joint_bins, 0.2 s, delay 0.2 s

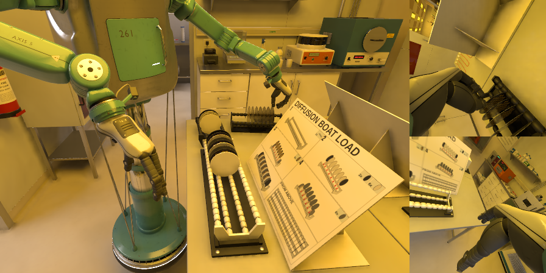R joints 85 56 -113 106 36 -48 78, 487 -274 212, 0 0 -100, 100 0 0, 96, tips 15 -12 123, 21 106 124, 4 106 125. L joints 28 51 -40 85 22 -82 58, 433 485 141, -30 16 -94, -75 -65 13, 7, tips 15 -36 124, 21 -57 125, 4 -58 125. Torso joints 519. Base. Camera 818 -456 517, -57 65 -50, 75 66 1

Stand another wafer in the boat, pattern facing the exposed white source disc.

128 128 128 128 128 128 128 255 128 128 128 128 128 128 128 128 128 127 128 123 122 128 136 131 18 128 128 128 128 128 128 128 128 128 128 128 128 128
